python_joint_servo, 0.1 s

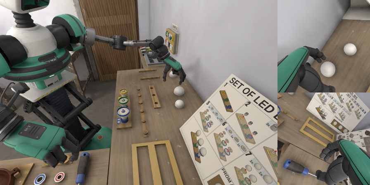R joints 32 43 -1 115 57 -92 -3, 506 -276 955, 1 0 -100, 89 45 1, 32, tips 15 23 124, 24 71 125, 6 70 125, -10 40 66, -22 39 59. L joints 63 49 -47 84 48 -69 31, 645 312 895, -1 -1 -100, -100 -9 1, 73, tips 15 -3 125, 24 -91 126, 6 -91 125, -10 -40 66, -21 -39 60. Torso joints 225. Base. Camera 797 -351 1297, -40 71 -58, 89 46 -6
right.servo_j([0.551, 0.746, -0.021, 2.014, 0.989, -1.598, -0.046])
right.gripper.move(0.032)
right.move_thumb(0.015, 0.023, 0.124)
right.move_index(0.024, 0.071, 0.125)
right.move_middle(0.006, 0.070, 0.125)
right.move_ring(-0.010, 0.040, 0.066)
right.move_little(-0.022, 0.039, 0.059)
left.servo_j([1.107, 0.854, -0.822, 1.465, 0.844, -1.212, 0.536])
left.gripper.move(0.073)
left.move_thumb(0.015, -0.003, 0.125)
left.move_index(0.024, -0.091, 0.126)
left.move_middle(0.006, -0.091, 0.125)
left.move_ring(-0.010, -0.040, 0.066)
left.move_little(-0.021, -0.039, 0.060)
torso.move(0.225)
base.move(0.000, 0.000, 0.000)

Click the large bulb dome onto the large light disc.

right.servo_j([0.551, 0.747, -0.020, 2.014, 0.991, -1.599, -0.046])
right.move_middle(0.006, 0.070, 0.126)
right.move_little(-0.021, 0.039, 0.059)
left.servo_j([1.141, 0.784, -0.827, 1.271, 0.859, -1.123, 0.397])
left.gripper.move(0.074)
left.move_thumb(0.015, -0.002, 0.125)
left.move_ring(-0.010, -0.041, 0.066)
left.move_little(-0.021, -0.039, 0.059)
